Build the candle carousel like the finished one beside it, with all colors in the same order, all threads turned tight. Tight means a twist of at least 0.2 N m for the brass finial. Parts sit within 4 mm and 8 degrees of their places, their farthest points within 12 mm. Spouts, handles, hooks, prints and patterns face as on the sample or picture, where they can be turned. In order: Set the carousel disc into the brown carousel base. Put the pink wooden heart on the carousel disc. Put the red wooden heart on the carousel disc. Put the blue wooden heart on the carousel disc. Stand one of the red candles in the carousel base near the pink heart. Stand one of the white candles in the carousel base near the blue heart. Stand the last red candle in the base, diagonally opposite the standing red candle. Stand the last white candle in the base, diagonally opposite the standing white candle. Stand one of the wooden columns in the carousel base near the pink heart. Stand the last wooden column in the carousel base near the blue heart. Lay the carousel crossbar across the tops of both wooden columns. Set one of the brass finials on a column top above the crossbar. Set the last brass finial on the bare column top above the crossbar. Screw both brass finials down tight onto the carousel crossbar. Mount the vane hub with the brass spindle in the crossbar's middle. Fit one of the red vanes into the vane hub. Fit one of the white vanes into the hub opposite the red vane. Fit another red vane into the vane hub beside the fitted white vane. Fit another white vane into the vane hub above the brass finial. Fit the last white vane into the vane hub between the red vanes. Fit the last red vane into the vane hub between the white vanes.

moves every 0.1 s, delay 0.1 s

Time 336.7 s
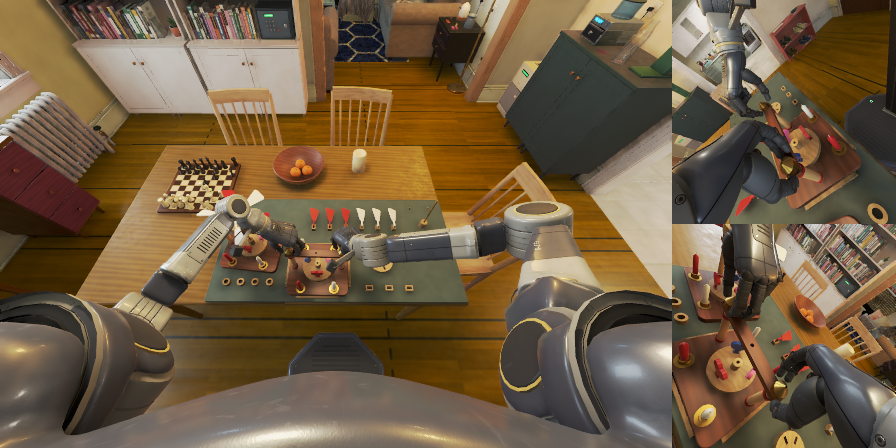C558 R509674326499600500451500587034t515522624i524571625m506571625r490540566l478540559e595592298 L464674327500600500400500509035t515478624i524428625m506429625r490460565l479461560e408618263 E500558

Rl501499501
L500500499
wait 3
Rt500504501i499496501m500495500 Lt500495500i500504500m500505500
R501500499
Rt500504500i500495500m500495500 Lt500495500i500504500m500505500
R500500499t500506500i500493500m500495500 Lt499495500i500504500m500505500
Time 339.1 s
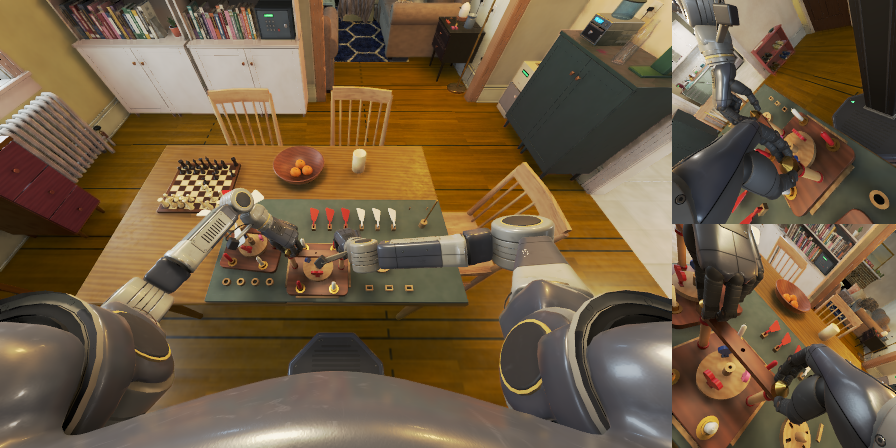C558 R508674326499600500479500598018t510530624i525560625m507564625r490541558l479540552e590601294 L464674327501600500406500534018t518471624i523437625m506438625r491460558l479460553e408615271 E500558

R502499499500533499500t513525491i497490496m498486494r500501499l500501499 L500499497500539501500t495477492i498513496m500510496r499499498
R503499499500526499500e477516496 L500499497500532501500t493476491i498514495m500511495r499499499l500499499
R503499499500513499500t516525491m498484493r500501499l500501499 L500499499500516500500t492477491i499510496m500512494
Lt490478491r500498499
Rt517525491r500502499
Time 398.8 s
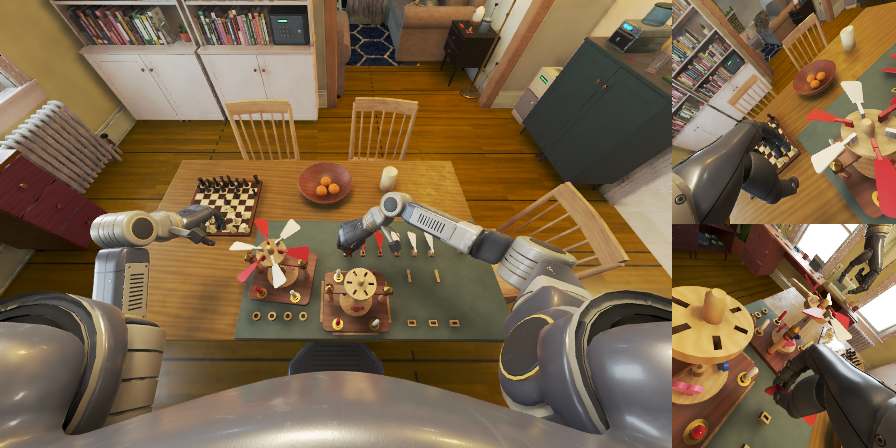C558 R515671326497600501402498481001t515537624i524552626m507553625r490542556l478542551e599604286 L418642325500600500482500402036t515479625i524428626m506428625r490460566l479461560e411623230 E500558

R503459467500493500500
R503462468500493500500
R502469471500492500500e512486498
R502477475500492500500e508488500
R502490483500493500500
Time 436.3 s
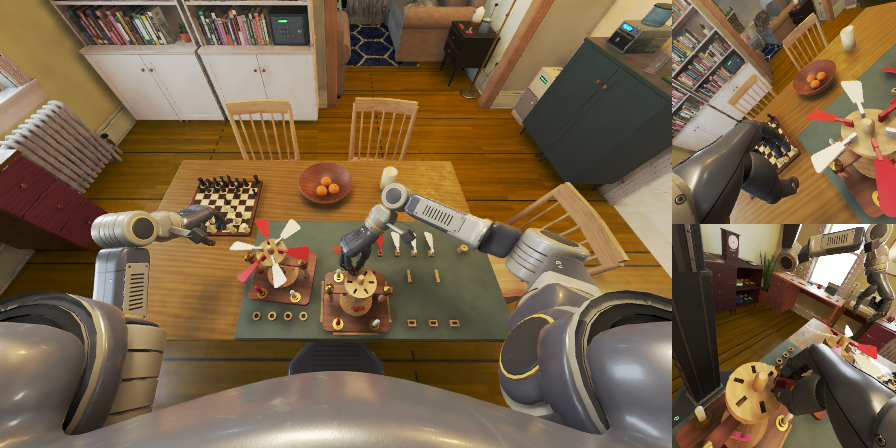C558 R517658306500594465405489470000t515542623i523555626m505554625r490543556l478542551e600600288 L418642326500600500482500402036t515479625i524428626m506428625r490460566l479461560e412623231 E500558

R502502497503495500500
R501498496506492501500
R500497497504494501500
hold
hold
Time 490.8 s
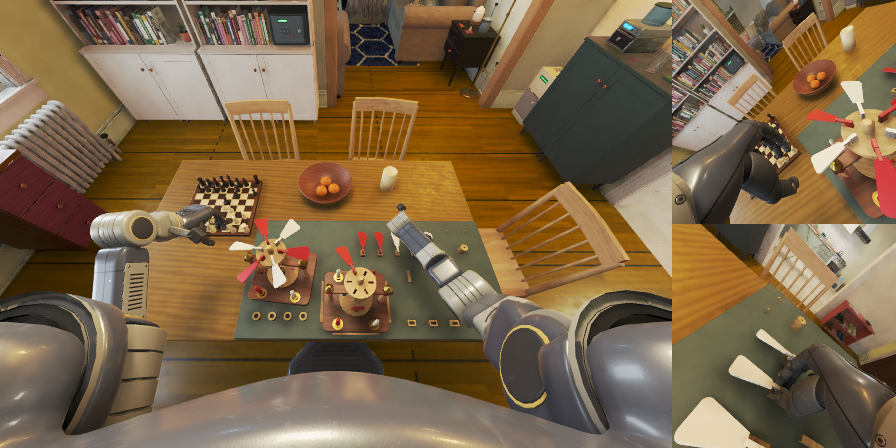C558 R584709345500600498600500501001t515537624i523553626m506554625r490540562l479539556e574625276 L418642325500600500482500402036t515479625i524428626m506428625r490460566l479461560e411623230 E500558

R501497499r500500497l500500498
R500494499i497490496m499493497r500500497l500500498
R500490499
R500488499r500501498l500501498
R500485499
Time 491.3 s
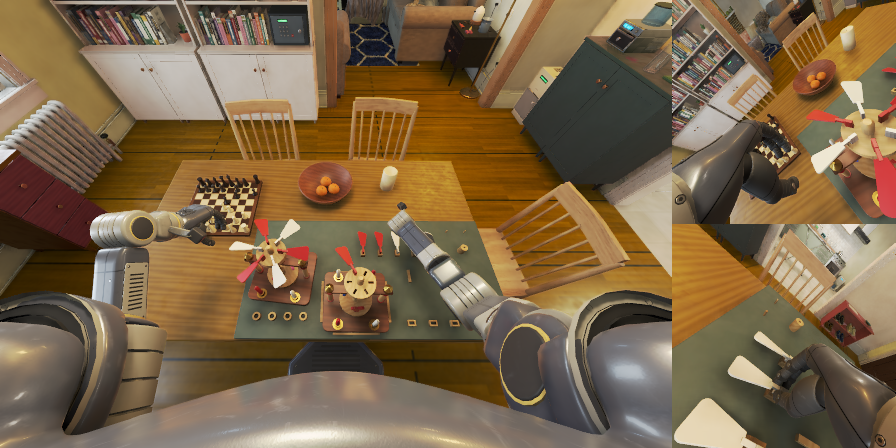C558 R584706345500600498600500501001t515537624i525552626m507554625r490540558l479540553e574625275 L418642325500600500482500402036t515479625i524428626m506428625r490460566l479461560e411623230 E500558

R500485499
R501490499r499501499l500501499
hold
hold
Rr500501499
R500499500
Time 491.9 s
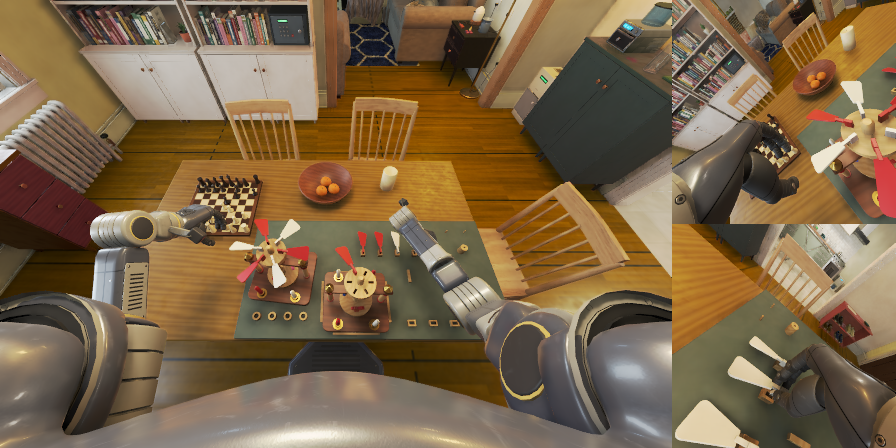C558 R584701345500600498600500501001t515537624i525552626m507554625r490542557l478542551e576626273 L418642326500600500482500402036t515479625i524428626m506428625r490460566l479461560e411623230 E500558

R500494500499495500500
R500487499498489501500
R501480499497485501500e511502488
R501476499496483501500
R501472500496482501500
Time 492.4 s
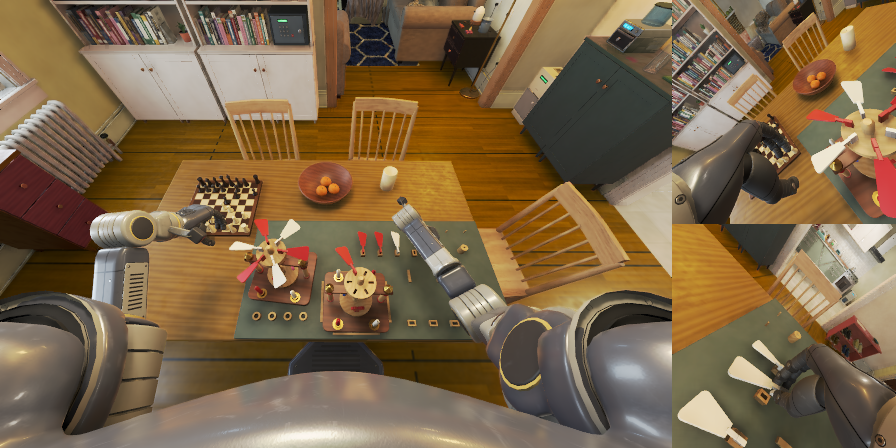C558 R584695345500600494598501519001t515537624i525552626m507554625r490542556l478542551e578627269 L418642325500600500482500402036t515479625i524428626m506428625r490460566l479461560e411623230 E500558

R500470500496481501500
R500469500496481501500
R500469499496481501500
R500469499496481501500e512497495
R500469500496481501500
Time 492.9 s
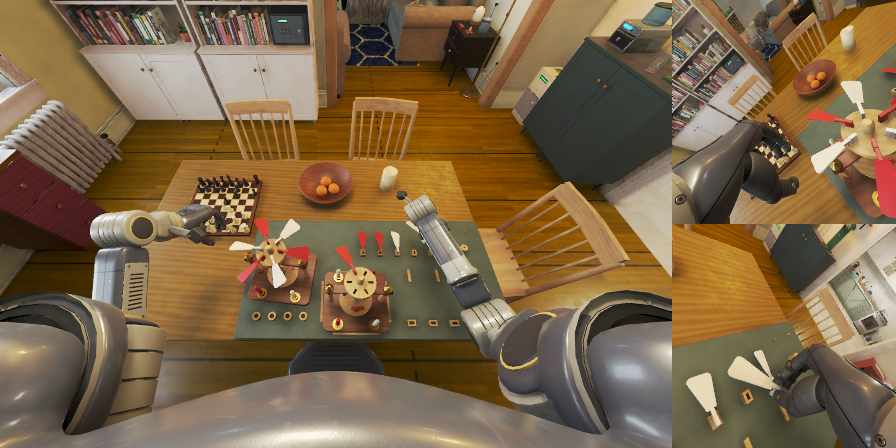C558 R584678345501599486586506551001t515537624i525552626m507554625r490542556l478542551e583627262 L418642326500600500482500402036t515479625i524428626m506428625r490460566l479461560e411623231 E500558

R500469500495481501500
R500469500495482501500
R500468500496482501500
R500468499496481501500
R500469499496481501500e516489505
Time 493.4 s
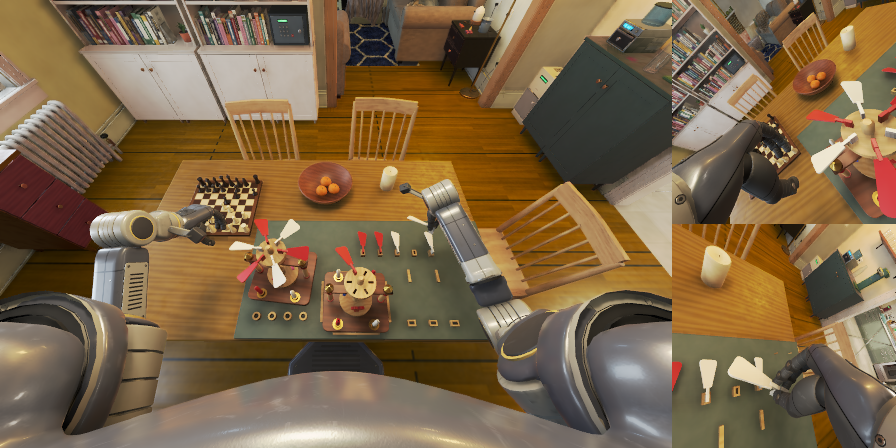C558 R584661345506598480562512577001t515537624i525552626m507554625r490542556l478542551e589624262 L418642326500600500482500402036t515479625i524428626m506428625r490460566l479461560e411623231 E500558

R500469499496481501500e518487507
R499469499496481501500e516486509
R499469499496482501500e515486509
R497469497496482501500
R493471493496481501500t503517494r500501500
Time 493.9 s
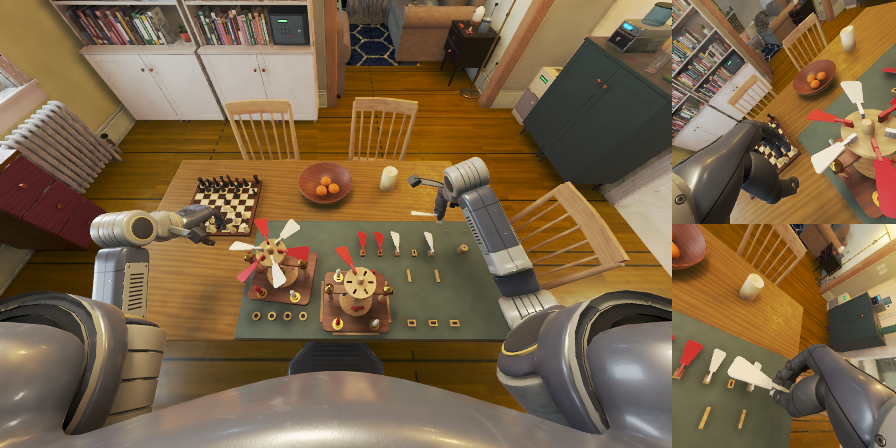C558 R584645345513596475531520593001t515537624i525552626m507554625r490542556l478542551e598618265 L418642326500600500482500402036t515479625i524428626m506428625r490460566l479461560e411623231 E500558

R488475489496481501500
R484479485496482501500
R480486481495482501500
R478492479495481501500
R477496479496481501500e502499498
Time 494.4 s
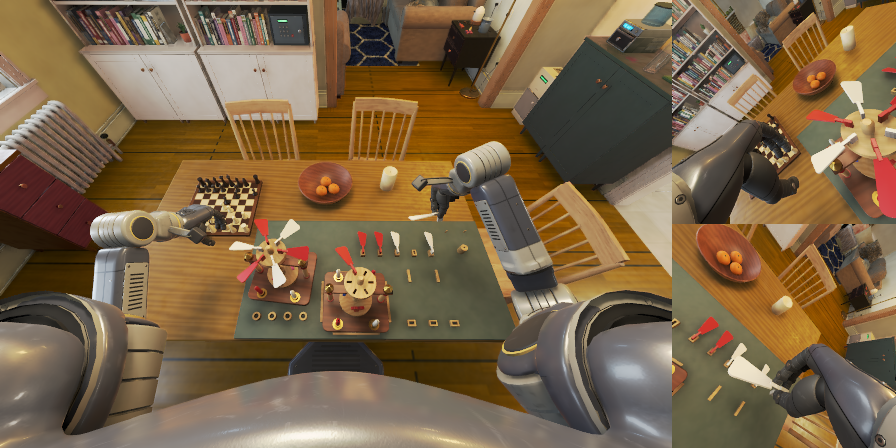C558 R576634337521594474497528596001t515537624i525552626m507554625r490543556l478542551e602614267 L418642326500600500482500402036t515479625i524428626m506428625r490460566l479461560e411623231 E500558

R477498478496482501500
R477499478495482501500
R476500478495482502500
R476500478496481502500
R477500478496481501500e500499501
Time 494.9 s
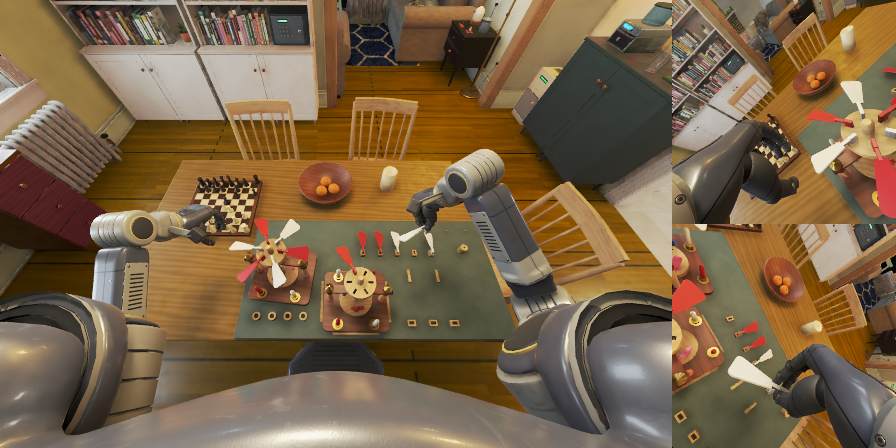C558 R563633326528593475463535586001t515537624i525552626m507554625r490543556l478542551e602615266 L418642326500600500482500402036t515479625i524428626m506428625r490460566l479461560e411623231 E500558

R477500478496482501500e508491505
R477500478496482501500i496489496e514484508
R478500478495482501500e513483509
R477499478495481501500e510483512
R477499478496481502500e507485512
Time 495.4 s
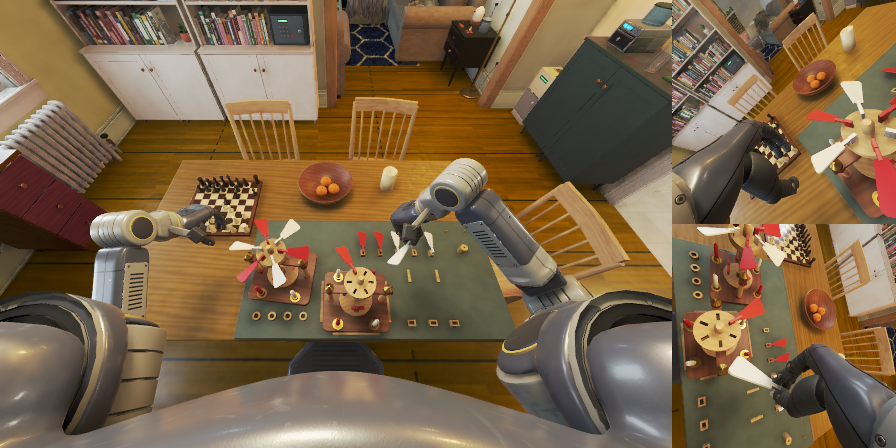C558 R550633315535591479436540565001t515537624i523553626m507554625r490543556l478542551e606610268 L418642326500600500482500402036t515479625i524428626m506428625r490460566l479461560e411623231 E500558

R477500478496482501500e501491513
R477500477496482501500
R477500477495482501500
R477500478495481501500e496490519
R477500478496481501500e497485522
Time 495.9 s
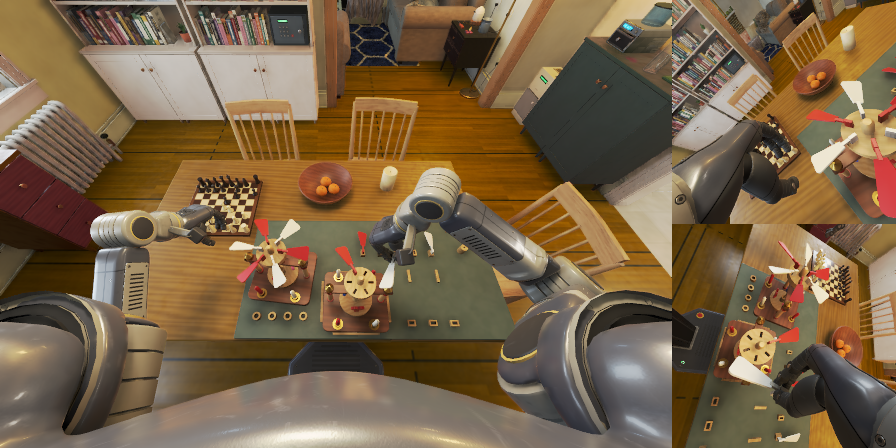C558 R538633303540590485417543535001t515537624i523553626m507554625r490543556l478542551e605605276 L418642326500600500482500402036t515479625i524428626m506428625r490460566l479461560e411623231 E500558

R478501478496482502500e491493519
R478503478495482502500e486501516
R479508479496482501500
R481514481496482501500
R485520485496481501500
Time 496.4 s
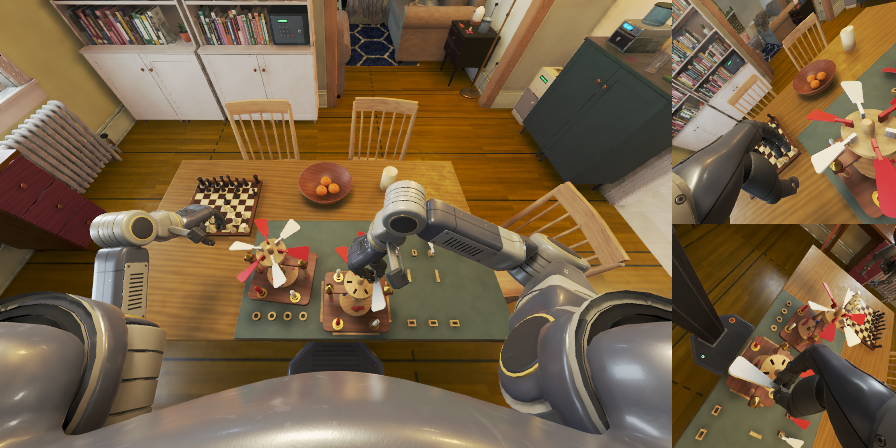C558 R526636292543590493410543501001t515537624i523553626m507554625r490543556l478542551e600602286 L418642326500600500482500402036t515479625i524428626m506428625r490460566l479461560e411623231 E500558

R490523488496481501500
R495522493496482502500
R498519496496483502500
R500514498496486501500
R501510498497489501500
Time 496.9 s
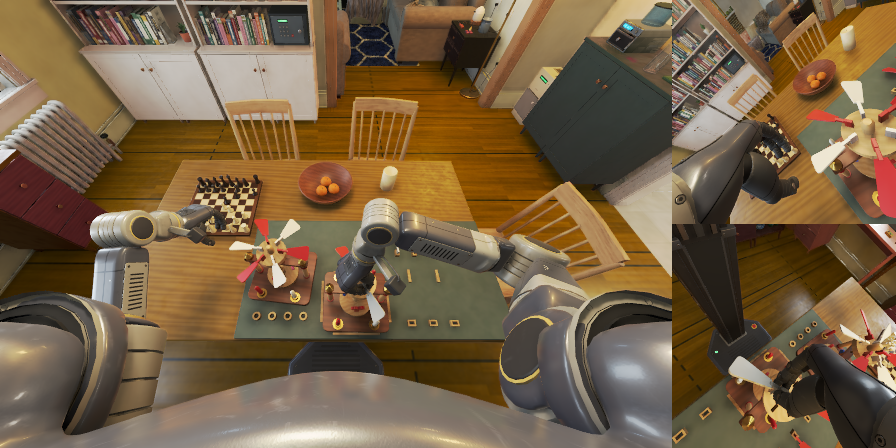C558 R522647288542591500415540467001t515537624i523553626m507554625r490543556l478542551e596605287 L418642326500600500482500402036t515479625i524428626m506428625r490460566l479461560e411623231 E500558

R501509499
R501509499500499500500
hold
hold
R500500499
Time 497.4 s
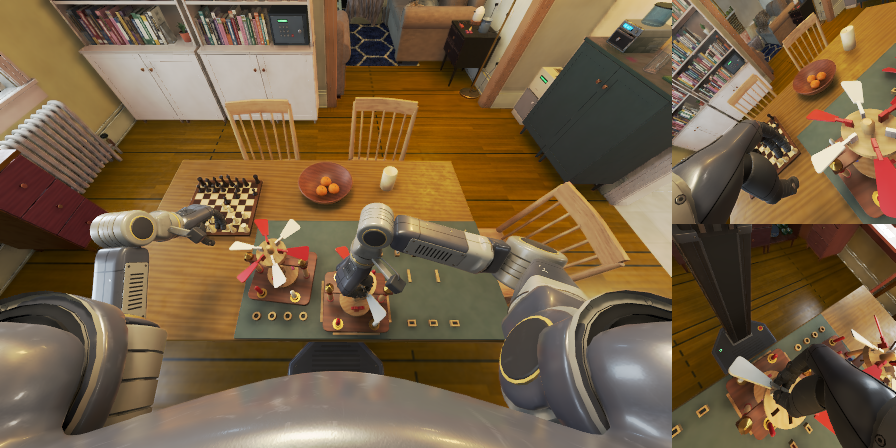C558 R522651288542591501417539460001t515537624i523553626m507554625r490543556l478542551e595606287 L418642326500600500482500402036t515479625i524428626m506428625r490460566l479461560e411623231 E500558

hold
Rt503518493i498489495
R500502498498499502500t503519493i498488495
R500504498497498503500
R500504499498498502500m499492496
R501503499
R500501499
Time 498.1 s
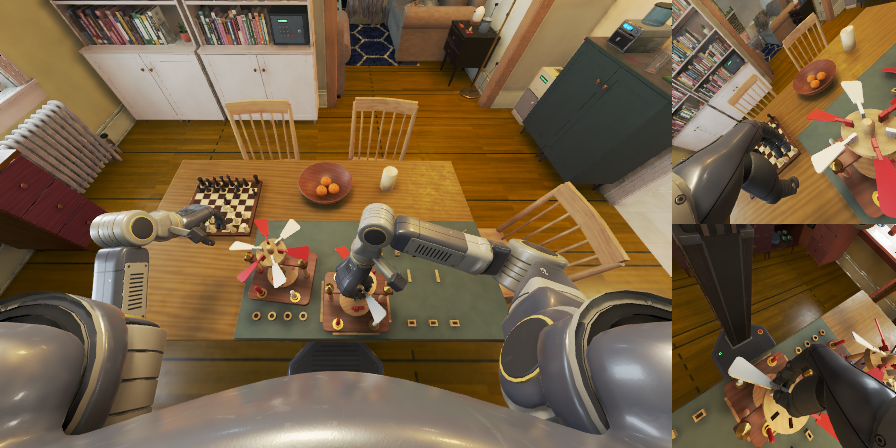C558 R521653288539592500417536457001t515537624i524552626m507554625r490543556l478542551e595607286 L418642326500600500482500402036t515479625i524428626m506428625r490460566l479461560e411623231 E500558

R499500499
R498500500500502500500
R498500501500504500500
R499499501499504501500
R500499501499504502500
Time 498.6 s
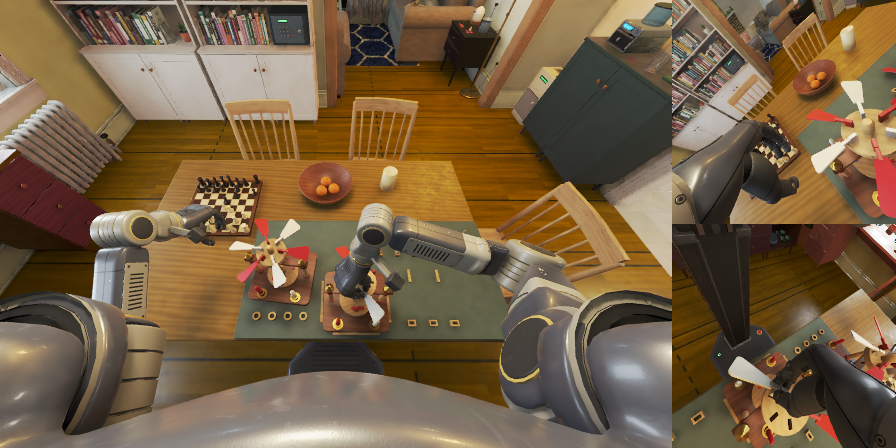C558 R520653289539592498416535459001t515537624i524552626m506554625r490543556l478542551e595607286 L418642326500600500482500402036t515479625i524428626m506428625r490460566l479461560e411623231 E500558

R502499501498503506500
R504499500498502510500
R505499500498502511500e517503478
R506499500499502512500
R506500499500501512500
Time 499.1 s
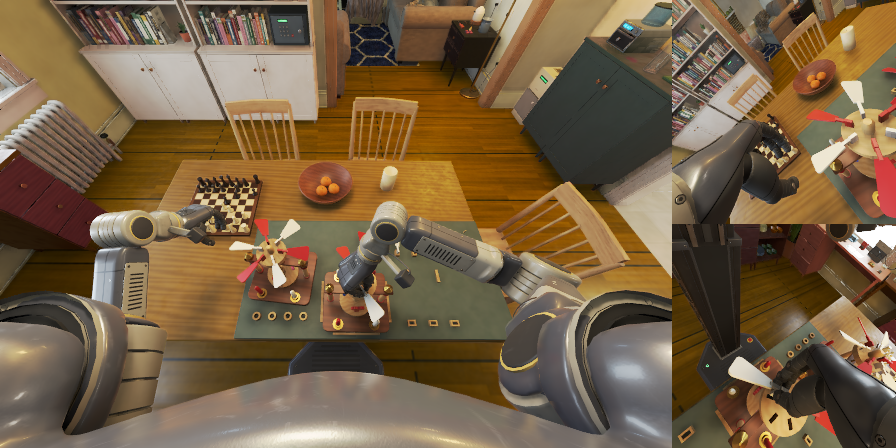C558 R521653289527596493410523463001t515537624i524552626m506554625r490543556l478542551e600609278 L418642326500600500482500402036t515479625i524428626m506428625r490460566l479461560e411623231 E500558

R505500498500501512500
R505501498502501511500
R506502498503500511500
R507502496505499513500
R507503495507498514500
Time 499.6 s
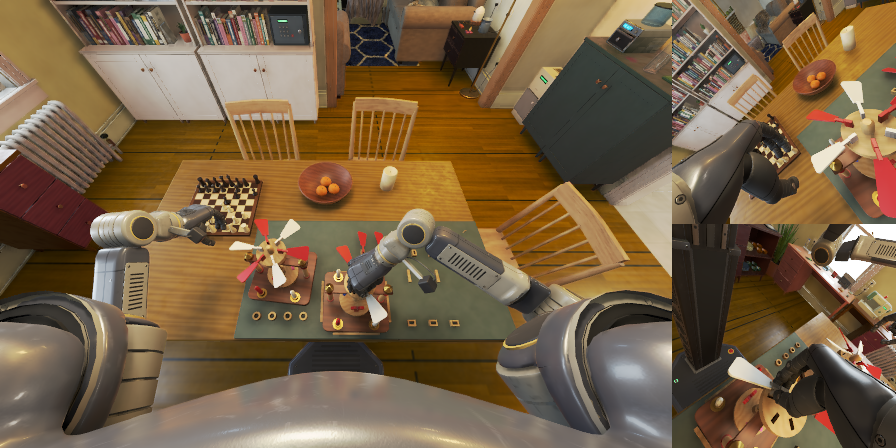C558 R523653289505600495406503465001t515537624i524552626m506554625r490543556l478542551e607612262 L418642326500600500482500402036t515479625i524428626m506428625r490460566l479461560e411623231 E500558

R506503497504497508500
R503502499500496502500
R501502500499496499500
R500502500499498499500
hold
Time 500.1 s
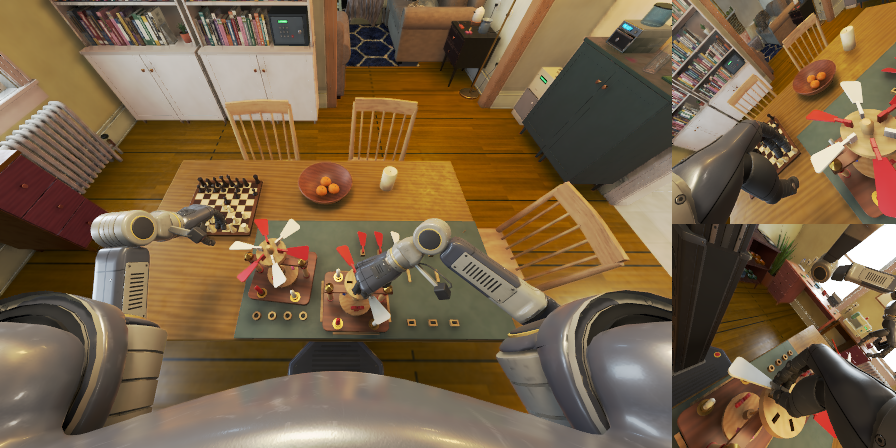C558 R524654288492600500409493460001t515537624i524552626m506554625r490543556l478542551e609612254 L418642326500600500482500402036t515479625i524428626m506428625r490460566l479461560e411623231 E500558

hold
hold
R501502500
hold
R501499500
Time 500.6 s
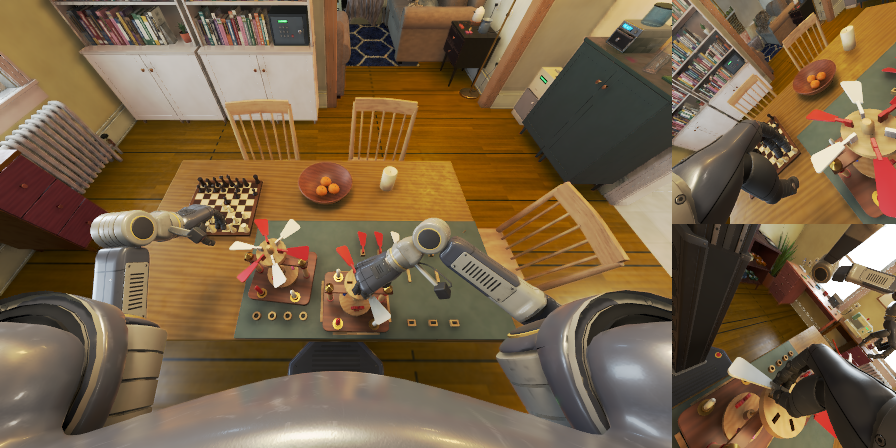C558 R524654288492600500409493459001t515537624i524552626m506554625r490543556l478542551e609612254 L418642326500600500482500402036t515479625i524428626m506428625r490460566l479461560e411623231 E500558

R501495500
R499493499500500496500
R496495498499499490500
R495498499500499485500
R494499499500499484500
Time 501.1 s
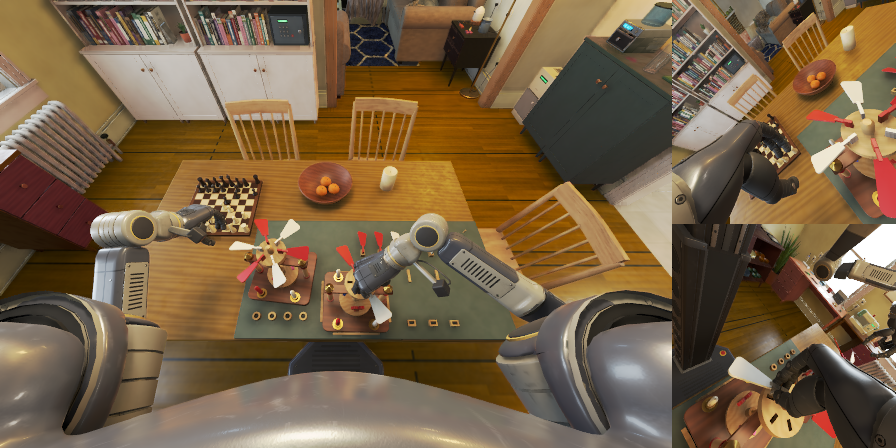C558 R524652288499600499409499459001t515537624i524552626m506554625r490543556l478542551e608611259 L418642326500600500482500402036t515479625i524428626m506428625r490460566l479461560e411623231 E500558

R494499499500500484500
R494500499500500484500
R494500499500499485500
R495500499500499485500
R496499499500499488500i496488495m499493497
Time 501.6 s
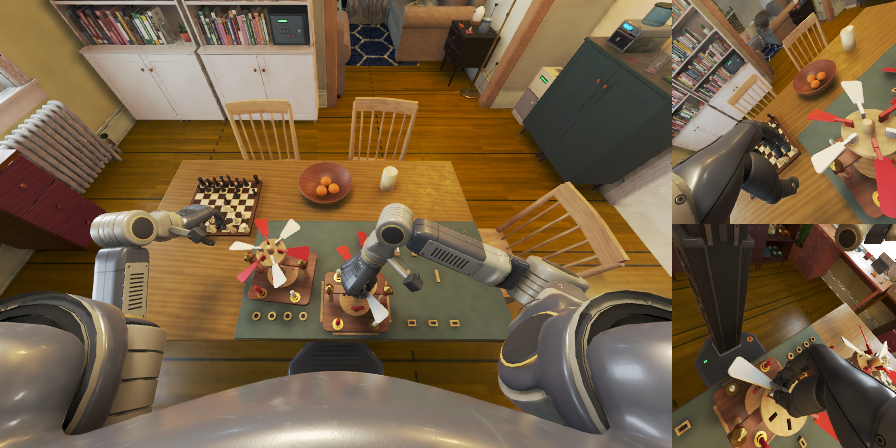C558 R522652288529596499413526457001t515537624i524552626m506554625r490543556l478542551e600608279 L418642326500600500482500402036t515479625i524428626m506428625r490460566l479461560e411623231 E500558

hold
R500500498500500499500
hold
hold
hold
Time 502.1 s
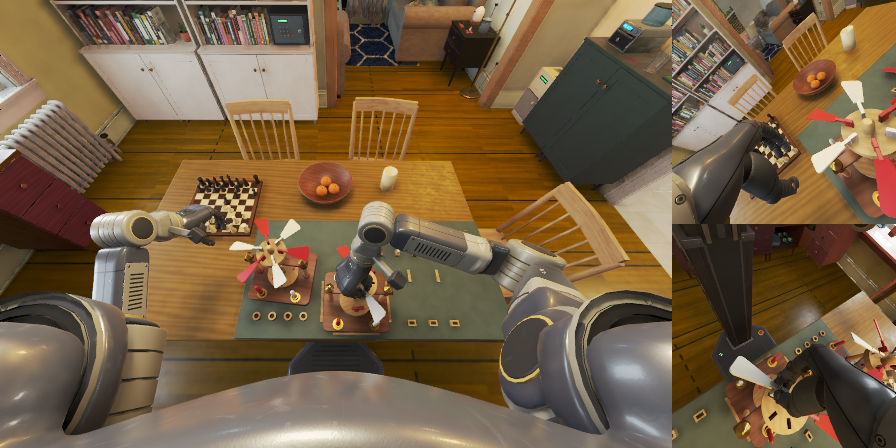C558 R521652288540592499417535457001t515538624i522553626m506554625r490543556l478542551e595607286 L418642326500600500482500402036t515479625i524428626m506428625r490460566l479461560e411623231 E500558

R502505499
R502510499500499500500
R502508499
R501504499
R500501499
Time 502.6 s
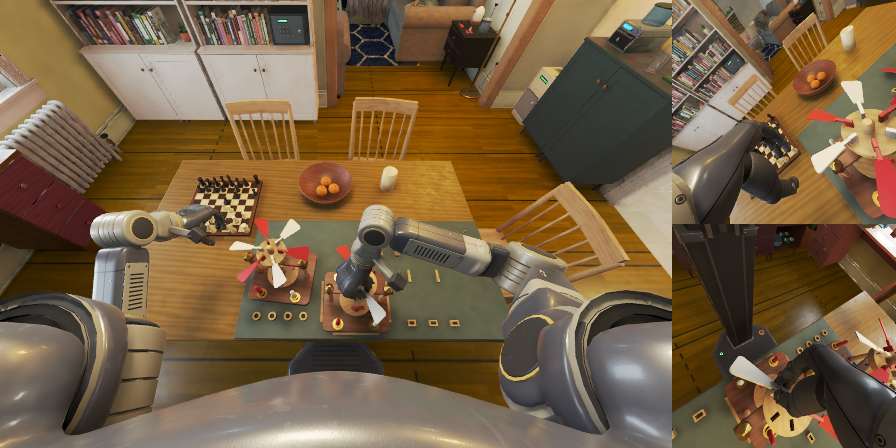C558 R522655288540592499417535456001t515538624i522553626m506554625r490543556l478542551e596608285 L418642326500600500482500402036t515479625i524428626m506428625r490460566l479461560e411623231 E500558

R499500500
R499500501500502500500
R498500501500504500500
R499500502500504501500
R500500502500503502500
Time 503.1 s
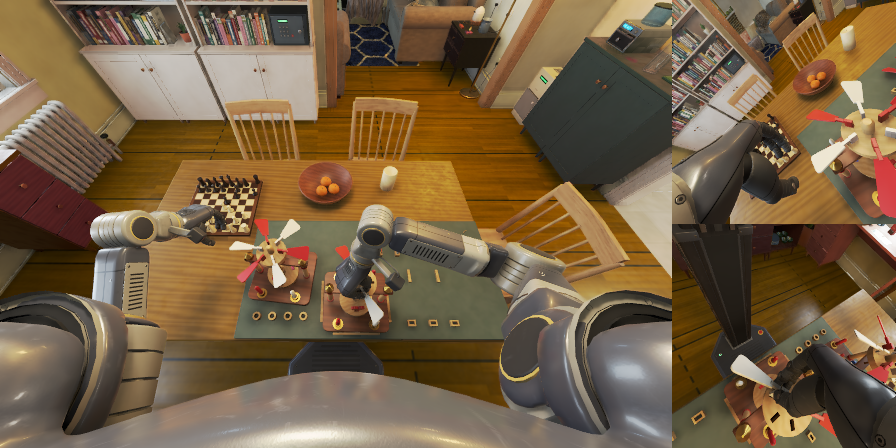C558 R521655289540592498416535458001t515538624i522553626m506554625r490543556l478542551e595608285 L418642326500600500482500402036t515479625i524428626m506428625r490460566l479461560e411623231 E500558

R502500502499503506500
R503500502498502510500t502518493i498487494
R505500501498502512500
R506500501498502512500
R506500500499501512500
